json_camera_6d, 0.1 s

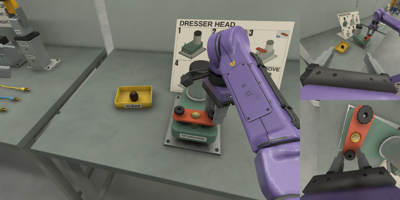R 186 41 549, 7 74 67, -23 -64 73, 41. L -361 -99 477, 88 1 48, 36 64 -68, 94. Base. Camera 1391, -7 -74 -67
{"right": {"position": [0.186, 0.041, 0.549], "rotation": [-0.970, 0.207, -0.127, -0.232, -0.639, 0.734], "gripper": 0.041}, "left": {"position": [-0.361, -0.099, 0.477], "rotation": [0.311, -0.767, -0.562, 0.364, 0.642, -0.675], "gripper": 0.094}, "base": [0.000, 0.000, 0.000]}

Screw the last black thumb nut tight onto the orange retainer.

{"right": {"position": [0.186, 0.040, 0.548], "rotation": [-0.922, 0.304, -0.240, -0.381, -0.599, 0.705], "gripper": 0.001}, "left": {"position": [-0.361, -0.099, 0.477], "rotation": [0.310, -0.767, -0.562, 0.364, 0.642, -0.675], "gripper": 0.094}, "base": [0.000, 0.000, 0.000]}
